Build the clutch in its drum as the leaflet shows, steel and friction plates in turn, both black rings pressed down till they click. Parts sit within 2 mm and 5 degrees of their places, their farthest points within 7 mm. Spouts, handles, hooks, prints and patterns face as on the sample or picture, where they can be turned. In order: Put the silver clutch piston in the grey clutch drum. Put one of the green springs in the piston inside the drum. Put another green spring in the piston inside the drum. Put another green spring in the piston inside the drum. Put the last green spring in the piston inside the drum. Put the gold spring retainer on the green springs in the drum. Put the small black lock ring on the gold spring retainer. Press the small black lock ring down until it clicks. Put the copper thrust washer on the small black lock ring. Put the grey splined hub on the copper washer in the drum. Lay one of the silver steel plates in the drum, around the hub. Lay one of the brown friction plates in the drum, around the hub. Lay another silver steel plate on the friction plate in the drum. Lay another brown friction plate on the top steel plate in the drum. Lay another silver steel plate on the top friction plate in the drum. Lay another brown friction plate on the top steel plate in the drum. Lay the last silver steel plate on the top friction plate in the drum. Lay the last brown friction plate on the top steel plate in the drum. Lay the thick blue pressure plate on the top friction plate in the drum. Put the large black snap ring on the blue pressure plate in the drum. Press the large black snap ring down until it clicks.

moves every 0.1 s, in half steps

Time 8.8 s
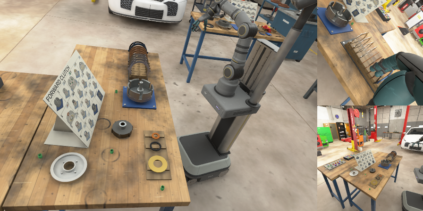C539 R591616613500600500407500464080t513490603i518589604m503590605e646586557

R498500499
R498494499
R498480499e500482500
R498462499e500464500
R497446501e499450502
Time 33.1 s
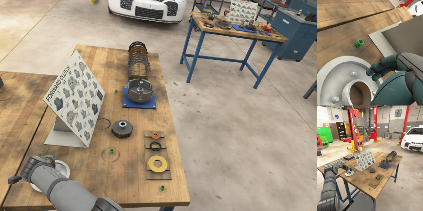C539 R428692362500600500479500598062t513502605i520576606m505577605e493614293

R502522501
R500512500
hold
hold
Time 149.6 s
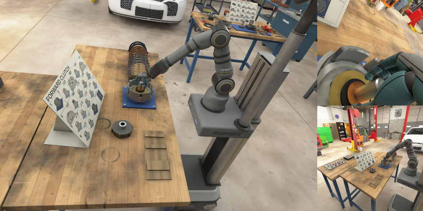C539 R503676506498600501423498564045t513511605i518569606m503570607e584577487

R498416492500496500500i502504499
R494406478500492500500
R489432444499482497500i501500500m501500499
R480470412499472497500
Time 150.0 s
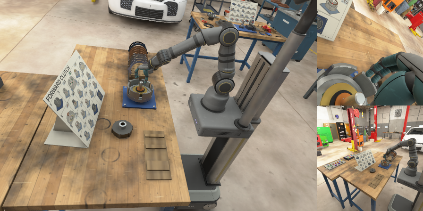C539 R502661502498600501420498560054t513506605i520573605m505573606e593574487

R474504387499464497500
R472518379500462500500
R474522380500460500500
R476522381498460499500
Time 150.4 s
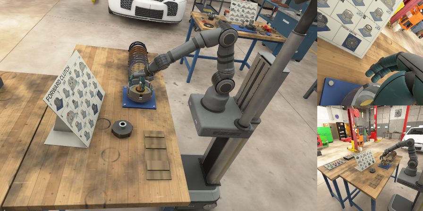C539 R497663482499600501409498541054t513506605i520573605m505573605e589575484

R476522381498460499500
R476522381498462499500
R473522381498462499500
R473522381498462499500
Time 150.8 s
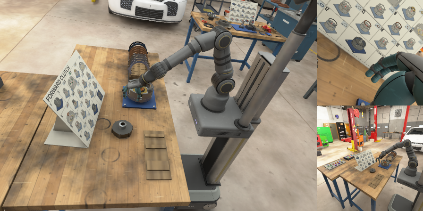C539 R493667460500600501402499517054t513506605i520573605m505573605e582579481

R475524382498462499500
R477530386498462499500
R480546404498468499500
R484562432500476500500
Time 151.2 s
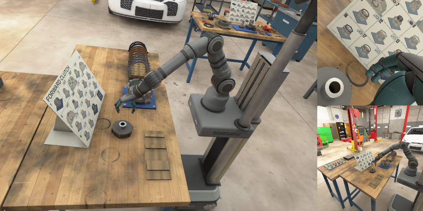C539 R488672440501600500400501495054t513506605i520573605m505573605e573585476

R492560463
R498546485
R499524497
hold
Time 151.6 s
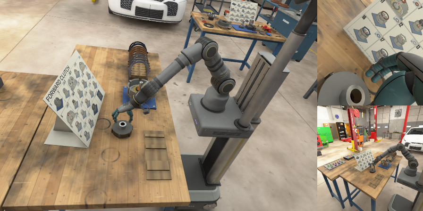C539 R487681435501600501401501489054t513506605i520573605m505573605e568589472

hold
hold
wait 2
R499506502t500504500i500498500m500498500
R499516502t500513499i500494500m500494500
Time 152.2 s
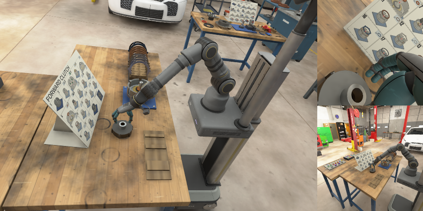C539 R487682435500600500401500489051t513508605i520572605m505572605e568589472

R499528502t500505500i500497500m500498500
R499532502499500502500t500497500i500501500m500501500
R501530503
R501524503e491510495
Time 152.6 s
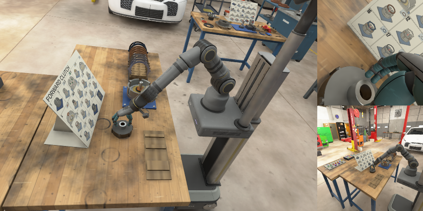C539 R487688435500600500401500489050t513508605i520571605m505571605e567591469

Re492508502
R499506502
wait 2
Rt500503500i500497500m500497500
Rt500505500i500495500m500495500
